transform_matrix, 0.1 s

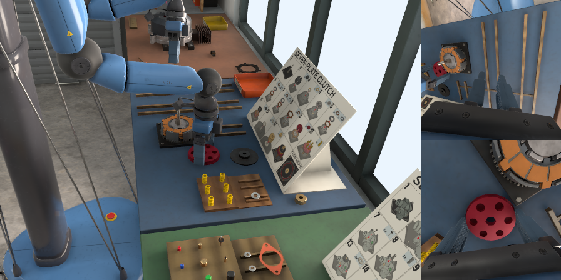R 425 -148 15, 0 0 -100, 39 92 0, 88. L 354 176 163, -7 -34 -94, 19 92 -34, 24. Base. Camera 295 -1065 697, 13 81 -57, 99 -13 4
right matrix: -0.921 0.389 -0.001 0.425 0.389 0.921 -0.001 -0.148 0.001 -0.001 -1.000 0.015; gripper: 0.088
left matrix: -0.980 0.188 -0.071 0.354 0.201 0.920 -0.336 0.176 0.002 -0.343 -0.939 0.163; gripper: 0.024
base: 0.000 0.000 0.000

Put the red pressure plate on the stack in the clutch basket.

right matrix: -0.921 0.389 -0.001 0.425 0.389 0.921 0.000 -0.148 0.001 0.000 -1.000 0.018; gripper: 0.078
